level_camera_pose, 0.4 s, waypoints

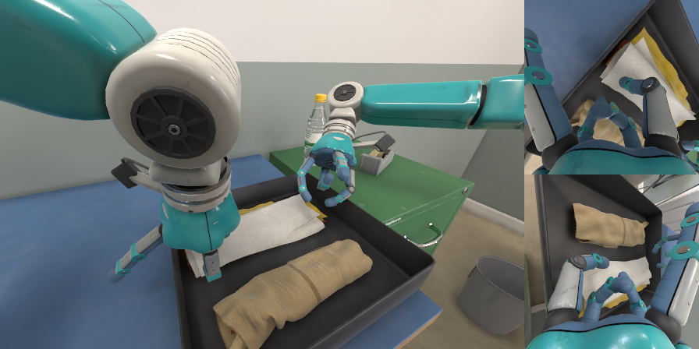R 105 208 289, -33 64 -69, -94 -22 25, 23, tips 0 -13 119, 98 0 106, 0 23 123, 17 0 79. L -79 222 191, -15 95 26, -43 -30 85, 31, tips 0 23 123, 98 0 106, 0 -21 123, 17 0 79. Base. Head -29 28. Camera 288, 0 48 88, 100 0 0
R526552322467564431406478525023t500500500i500500500m500500500r500500500 L480556298485595526457470585031t500500500i500500500m500500500r500500500 B500500500 E500500

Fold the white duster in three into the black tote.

R528538323467565431406478525024i499500500 L477540296485595526457470585030 E500499
